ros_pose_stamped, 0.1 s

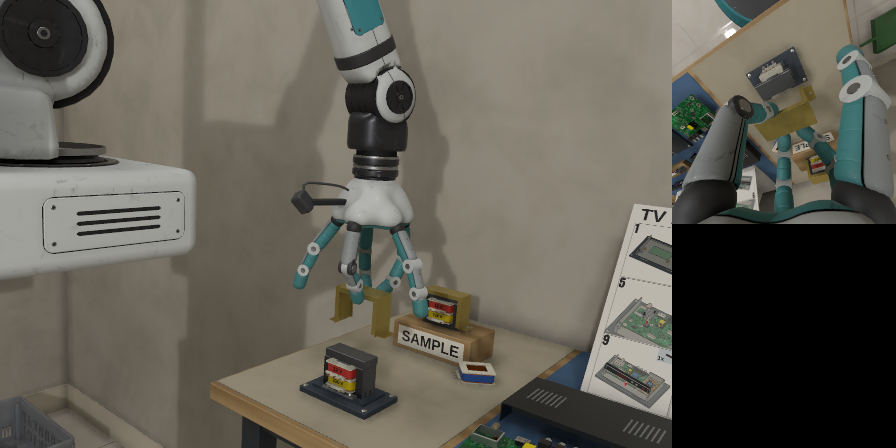R 452 -81 144, 1 0 -100, 98 19 1, 31, tips 0 -25 147, 89 -29 145, 14 20 146, -12 17 146, -89 -29 145. Base. Camera -153 -565 360, 73 66 -17, 68 -73 6
pose: {position: {x: 0.4516, y: -0.0812, z: 0.1438}, orientation: {x: 0.637, y: 0.770, z: 0.003, w: 0.002}}
gripper: {position: 0.0305}
thumb: {thumb_x: 0.0000, thumb_y: -0.0246, thumb_z: 0.1467}
index: {index_x: 0.0894, index_y: -0.0289, index_z: 0.1453}
middle: {middle_x: 0.0139, middle_y: 0.0204, middle_z: 0.1464}
ring: {ring_x: -0.0118, ring_y: 0.0167, ring_z: 0.1461}
little: {little_x: -0.0892, little_y: -0.0286, little_z: 0.1448}
base: {forward: 0.0000, left: 0.0000, turn_left: 0.000}

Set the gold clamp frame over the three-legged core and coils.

pose: {position: {x: 0.4263, y: -0.0863, z: 0.1251}, orientation: {x: 0.638, y: 0.770, z: 0.001, w: 0.000}}
gripper: {position: 0.0157}
thumb: {thumb_x: 0.0000, thumb_y: -0.0105, thumb_z: 0.1397}
index: {index_x: 0.0891, index_y: -0.0287, index_z: 0.1454}
middle: {middle_x: 0.0102, middle_y: 0.0087, middle_z: 0.1414}
ring: {ring_x: -0.0108, ring_y: 0.0079, ring_z: 0.1424}
little: {little_x: -0.0893, little_y: -0.0285, little_z: 0.1447}
